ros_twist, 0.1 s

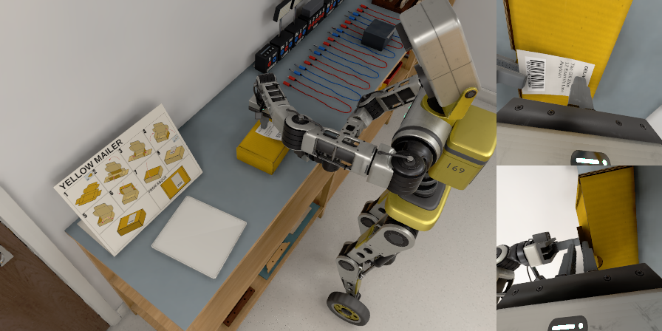R 467 40 90, 96 -24 -13, -14 0 -99, 13. L 559 42 82, 1 0 -100, 100 3 1, 0. Base. Camera 70 925 1184, 32 -50 -80, -85 -53 0

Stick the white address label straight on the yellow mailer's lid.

right_twist: {linear: {x: -0.053, y: 0.001, z: 0.004}, angular: {x: 0.00, y: 0.00, z: 0.00}}
right_gripper: {position: 0.014}
left_twist: {linear: {x: 0.000, y: 0.000, z: 0.000}, angular: {x: 0.00, y: 0.00, z: 0.00}}
left_gripper: {position: 0.001}
cmd_vel: {linear: {x: 0.000, y: 0.000}, angular: {z: 0.00}}
